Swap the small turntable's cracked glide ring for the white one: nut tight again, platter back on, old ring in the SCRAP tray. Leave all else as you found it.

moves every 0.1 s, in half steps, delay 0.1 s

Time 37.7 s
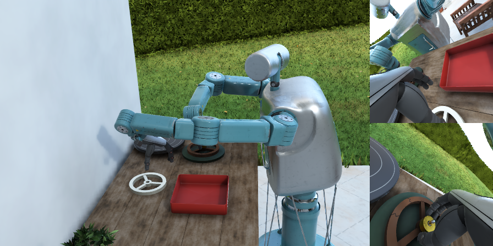C523 R514688632500600500557500582038t515520625i523573625m506573625e531629671 L470668557500600500417500444088t515505625i524402625m507401625e515626531

R500500500500608502500
R500500502500608500500e502496555
R500500502500608500500
R500500500500608500500
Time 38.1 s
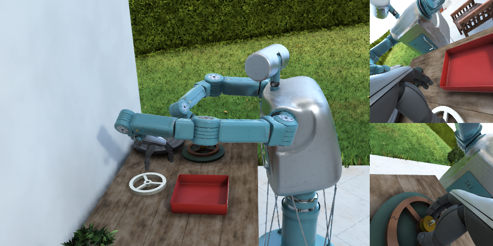C523 R514688632500600500599500517038t515520625i523573625m506573625e531631679 L470668557500600500417500444088t515505625i524402625m507401625e515626531

R500500500500608500500
R500500502500608500500
R500500502500608502500
R500500502498606502500
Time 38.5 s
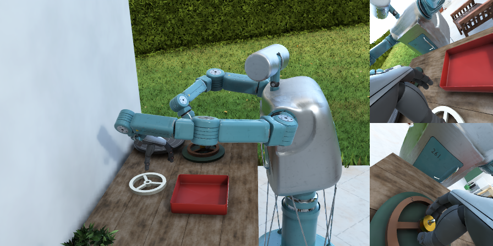C523 R514688632500600501581500441038t515520625i523573625m506573625e535630697 L470668557500600500417500444088t515505625i524402625m507401625e515626531

R502500500498596502500t500505500i500496500m500496500
R502500500498574500500t500506500i500495500m500495500
R502500500498546500500t500506500i500495500m500495500
R500500500500520500500t500505500i500495500m500495500
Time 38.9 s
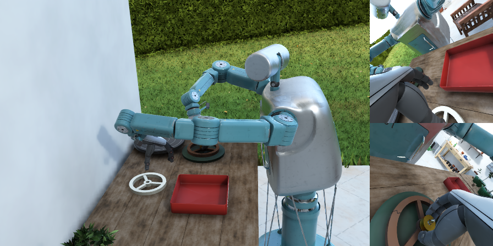C523 R514688632500600501531501405034t515522625i523571625m506571625e543624712 L470668557500600500417500444088t515505625i524402625m507401625e515626531

R500500500500506500500t500505500i500497500m500495500
Rt500507498i500496499m500497499
Rt501517495i499492498m500493497
R500500500500490500500t502524491i498489496m499489495
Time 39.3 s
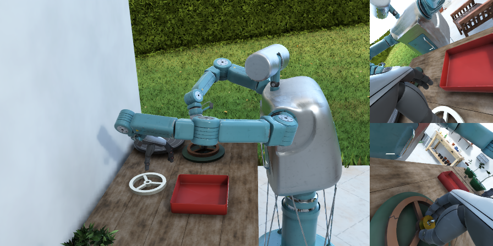C523 R514688632500600500516500401027t515526625i524567626m506567626e544622713 L470668557500600500417500444088t515505625i524402625m507401625e515626531

R500500500500470500500t502522493m499490496
R500500500500442500500i499488497m500489496
R500500500502414500500
R500500500502394500500t501520494i499489497
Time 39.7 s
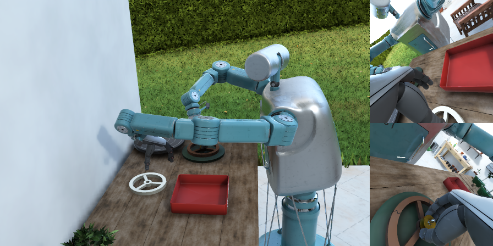C523 R514688632500600500537500407024t516528624i524567625m506567625e541626710 L470668557500600500417500444088t515505625i524402625m507401625e515626531

R500500500500386500500
R500500500500384500500
R500500500500386500500t502520494
R502500502502386500500m499490496
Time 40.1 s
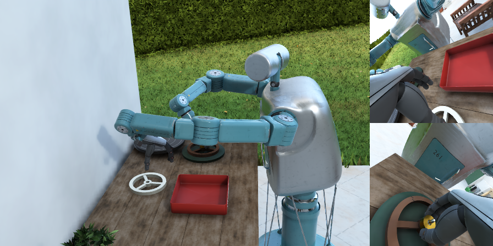C523 R514688632500600500592500462024t515528624i524566625m507567625e533632692 L470668557500600500417500444088t515505625i524402625m507401625e515626531

R502500502502386500500
R500500502502386500500t502520494m499490497e496504439
R500500502500386500500e501488454
R500500502500384500500
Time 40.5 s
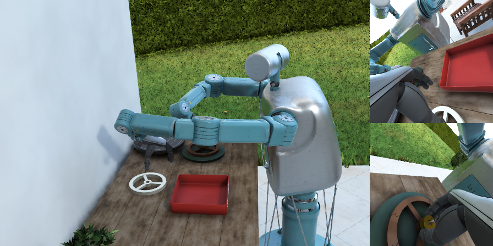C523 R514688632500600500590500543024t515527624i524566625m506567625e530632675 L470668557500600500417500444088t515505625i524402625m507401625e514626531

R500500502502384502500e506464483
R500500502500386500500
R500500502500386500500
R500500504500386500500
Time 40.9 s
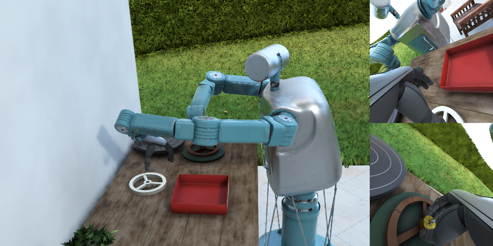C523 R514688632500600500528500596024t515527624i524566625m506566625e531626671 L470669557500600500417500444088t515505625i524402625m507401625e514626531

R500500502500386500500
R498500502500388500500e518444544
R498500504500388500500
R498500504500386498500
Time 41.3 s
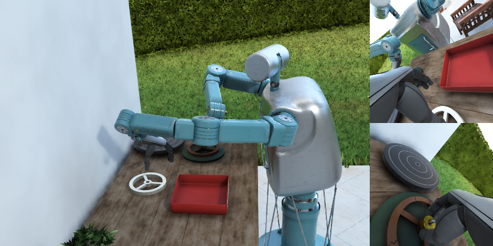C523 R514688632500600500448499585024t515527624i524565625m506566625e533619678 L470668557500600500417500444088t515505625i524402625m507401625e514626531

R498500502498386498500e525480593
R498500502498386500500
R500500502498386500500i499492498m500493497
R500500502498392500500t501513497i499495499m500495498
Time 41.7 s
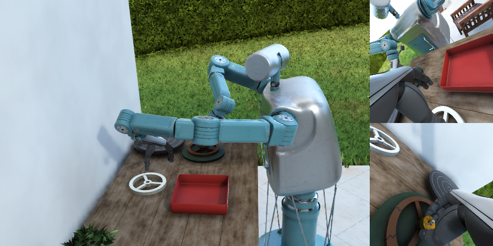C523 R514688632500600501404500529024t516526624i524565625m506565625e539614696 L470668557500600500417500444088t515505625i524402625m507401625e514626531

R500500502498410500500t500502500i500499500m500499500
R498498502498434500500t499499500i500501500m500501500
R498500500498466498500t499498500m500501500
R500500500498496498500t499498500i500501500m500502500
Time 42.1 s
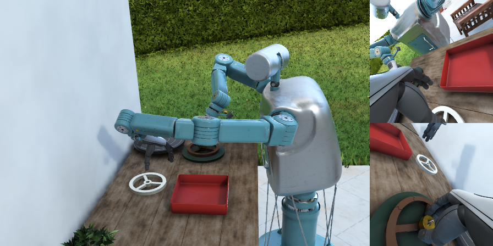C523 R514688632499600501411500455027t517525625i524567625m506566625e546616712 L470668557500600500417500444088t515505625i524402625m507401625e514626531

R500500500498520500500t499498500i500502500m500503500
R500500500498544500500t499496500i500506500m500506500e485490468
R500500498500574498500
R500500498500598498500i500503500m501503500
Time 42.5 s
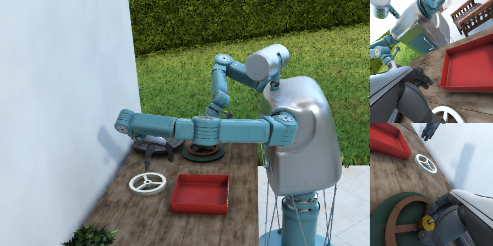C523 R514688632500600500406500465033t516522625i524570625m506570625e545616711 L470668557500600500417500444088t515505625i524402625m507401625e514626531

R500500500500608500500
R500500500500610502500
R500500500502610502500m500501500e474506403
R502500500502610500500t500501500
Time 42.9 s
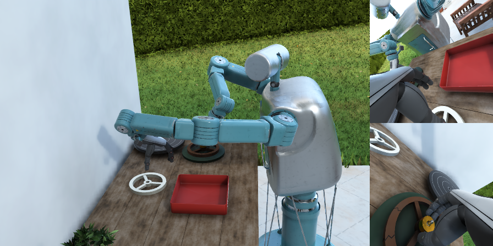C523 R514688632500600500407500538038t515520625i524573625m507573625e537615692 L470668557500600500417500444088t515505625i524402625m507401625e514626531

R502500498500608500500e488512426
R500500498500608500500e484542444
R500500500500608500500
R500504502500608500500
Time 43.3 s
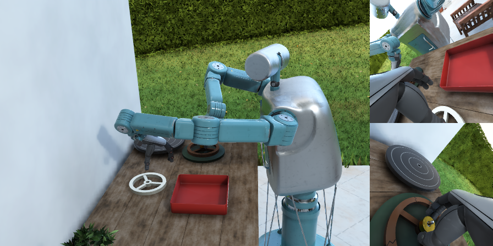C523 R514687632500600500463500593038t515521625i524573625m506574625e533619676 L470668557500600500417500444088t515505625i524402625m507401625e515626531

R500500500500608500500
R500500500500608500500
R500502500500608500500
R498502500502606500500
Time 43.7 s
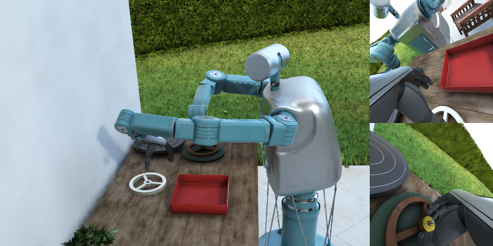C523 R514688632500600500540500592038t515521625i524573625m506574625e531627671 L470668557500600500417500444088t515505625i524402625m507401625e515626531

R498500500502606502500
R500500500500608502500
R500500502500608500500e502496555
R500500502500608500500
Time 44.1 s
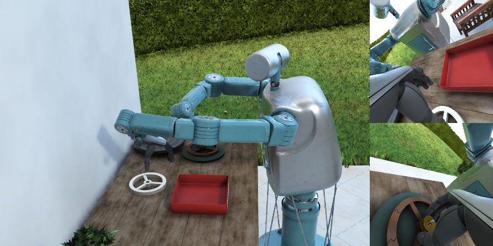C523 R514688632499600500593500536038t515521625i524573625m506574625e531631676 L470668557500600500417500444088t515505625i524402625m507401625e515626531

R500498500500608500500
R500500502500608500500
R500500502500608500500
R500500502500608502500
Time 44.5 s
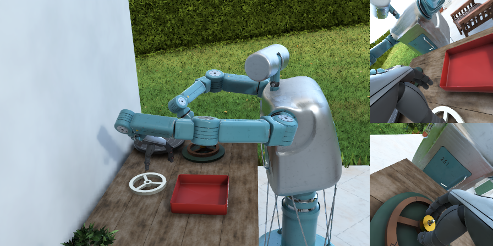C523 R514688632500600501595500468038t515521625i524573625m506574625e533630692 L470668557500600500417500444088t515505625i524402625m507401625e514626531

R500500500498608502500
R502500500498598502500t500506500i500495500m500495500
R502500500498574500500
R502498500498546500500t500506500i500495500m500495500
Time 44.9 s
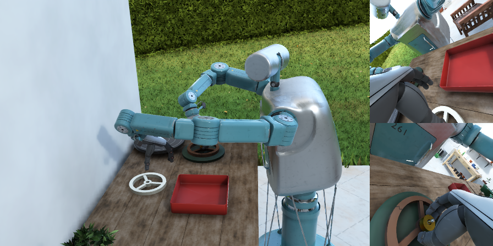C523 R514688632500600501536501407036t515522625i524572625m506573625e541625710 L470668557500600500417500444088t515505625i524402625m507401625e515626531

R500500500500520500500t500505500i500495500m500495500
Rt500501500i500497500m500495500
Rt500503499i499498500m500499500
Rt501511497i499496499m500497498
